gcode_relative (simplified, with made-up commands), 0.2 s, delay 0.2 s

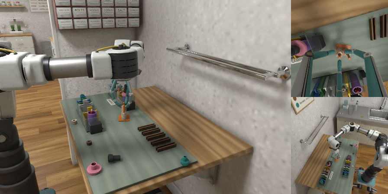R 549 14 868, 0 0 -100, -70 -71 0, 37, tips 0 -24 199, 21 13 199, -21 12 199. Base. Camera 186 -972 1332, 41 83 -38, 90 -44 0

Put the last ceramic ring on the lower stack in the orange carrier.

G91 G1 X-40.1 Y6.5 Z14.2 A0.0 B-0.7 C2.1 S37.5
